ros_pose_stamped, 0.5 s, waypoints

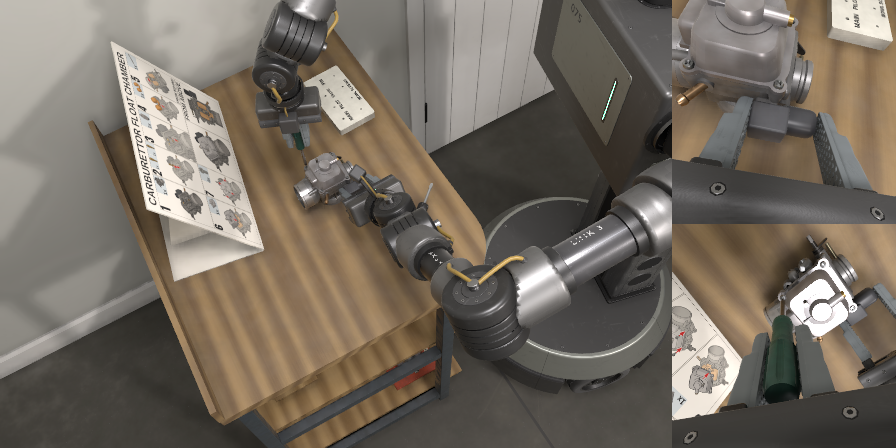R 611 -144 962, 0 0 -100, -97 22 0, 20. L 523 -86 834, 20 -79 -58, -97 -24 0, 50. Base. Camera 623 654 1989, -3 -50 -86, -96 26 -12
right_pose: {position: {x: 0.6107, y: -0.1443, z: 0.9618}, orientation: {x: 0.623, y: -0.782, z: 0.001, w: 0.000}}
right_gripper: {position: 0.0201}
left_pose: {position: {x: 0.5231, y: -0.0860, z: 0.8339}, orientation: {x: 0.699, y: -0.547, z: 0.362, w: 0.285}}
left_gripper: {position: 0.0503}
base: {forward: 0.0000, left: 0.0000, turn_left: 0.000}

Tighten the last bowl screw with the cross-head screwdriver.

right_pose: {position: {x: 0.6038, y: -0.1471, z: 0.9617}, orientation: {x: 0.954, y: -0.298, z: -0.001, w: 0.001}}
right_gripper: {position: 0.0104}
left_pose: {position: {x: 0.5233, y: -0.0862, z: 0.8335}, orientation: {x: 0.699, y: -0.548, z: 0.363, w: 0.283}}
left_gripper: {position: 0.0409}
